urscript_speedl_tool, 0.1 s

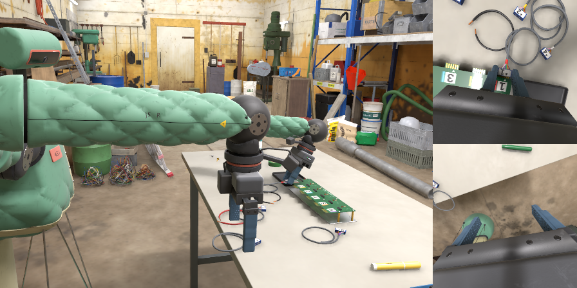R 52 321 616, 0 100 0, 16 0 -99, 110. L 281 458 1277, -44 89 -11, -22 1 98, 29. Camera 507, 0 25 97, 100 -2 0

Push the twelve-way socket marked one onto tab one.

speedl(in_tool([0.001, -0.001, 0.000, 0.00, 0.00, 0.00]), a=5) # right
rq_move(0) # right
speedl(in_tool([-0.010, 0.003, -0.006, -0.02, -0.06, -0.01]), a=5) # left
rq_move(255) # left
